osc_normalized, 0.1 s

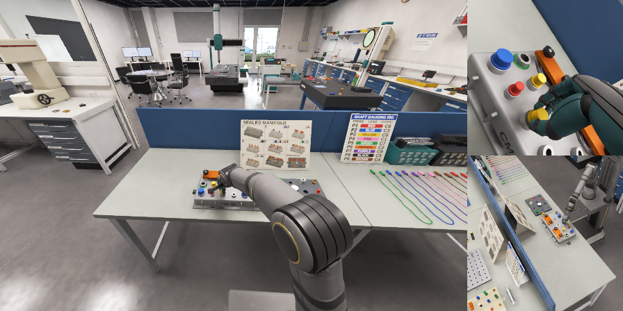R 505 238 93, 1 0 -100, 94 35 1, 12, tips 13 25 104, 20 50 105, 4 50 105. Base. Camera 26 163 639, 81 4 -59, 5 -100 0

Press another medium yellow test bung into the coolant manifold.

[-0.006, -0.001, -0.010, 0.000, 0.000, 0.000, 0.99, 0.000, 0.000, 0.000, -0.002, -0.008, -0.004, 0.000, 0.000, 0.000, 0.000, 0.000, 0.000]
